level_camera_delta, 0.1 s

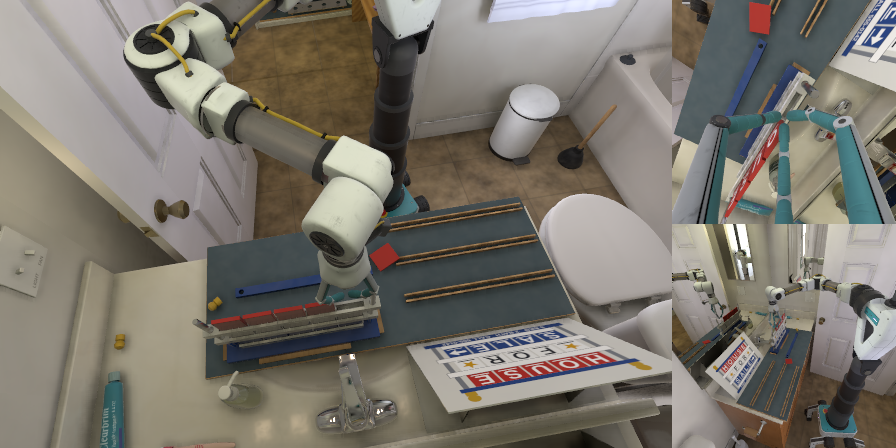R -12 670 213, 0 100 1, 17 1 -99, 9, tips 0 -11 200, 10 5 200, -9 6 199. Base. Camera 945, -4 88 47, 100 5 0

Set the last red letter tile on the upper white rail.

R502505532500500500507t500495500i505503500m495502500 B500500500
